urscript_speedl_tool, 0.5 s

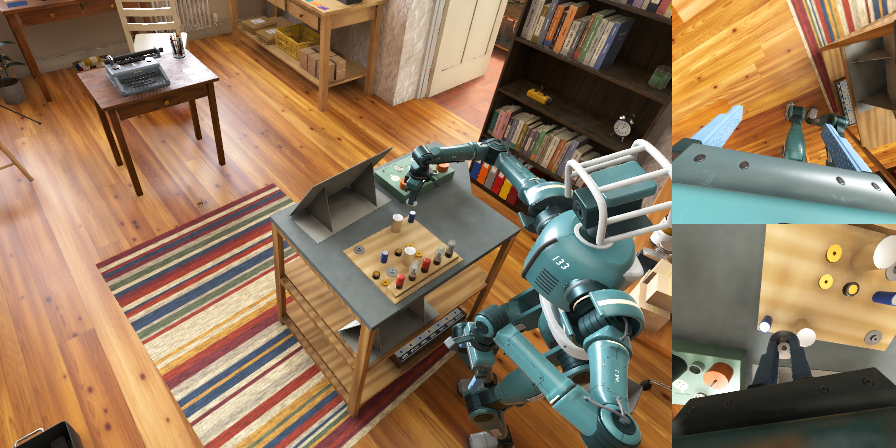R 357 1125 1284, 0 100 0, -49 0 -87, 17. L 411 1074 571, 0 100 0, 1 0 100, 110. Base. Camera 1282, 4 70 71, 100 -5 0

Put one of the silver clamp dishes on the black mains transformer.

speedl(in_tool([-0.009, -0.227, -0.019, 0.00, 0.00, 0.00]), a=5) # right
rq_move(228) # right
speedl(in_tool([0.000, 0.000, 0.000, 0.00, 0.00, 0.00]), a=5) # left
rq_move(0) # left
set_base([0.000, 0.000, 0.000])
